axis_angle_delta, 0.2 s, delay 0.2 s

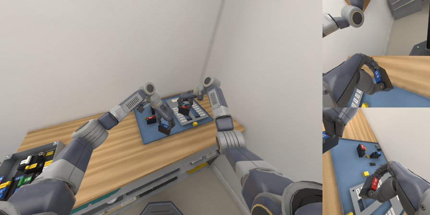R 652 -192 170, 0 0 -100, 50 86 0, 39, tips 15 18 124, 24 72 126, 6 72 125, -10 43 56, -22 42 51. L 503 -46 164, 0 0 -100, 50 86 0, 39, tips 15 -18 125, 24 -71 126, 6 -72 125, -10 -42 57, -22 -42 52. Base. Head -3 43. Camera 119 -5 672, 73 -4 -68, -5 -100 0

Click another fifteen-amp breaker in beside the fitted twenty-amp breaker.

right position: 0.0 -0.2 0.0; gripper: 2.3; thumb: 0.2 3.2 -0.9; index: -0.2 -1.5 -0.3; middle: -0.1 -1.6 -0.6; ring: 0.0 0.0 0.0; little: 0.0 0.0 0.0
left position: 0.0 -0.2 0.0; gripper: 2.4; thumb: 0.2 -2.6 -0.6; index: -0.1 1.2 -0.3; middle: 0.0 1.2 -0.4; ring: 0.0 0.0 -0.1; little: 0.0 0.0 0.0
base: -0.1 0.7 1.1
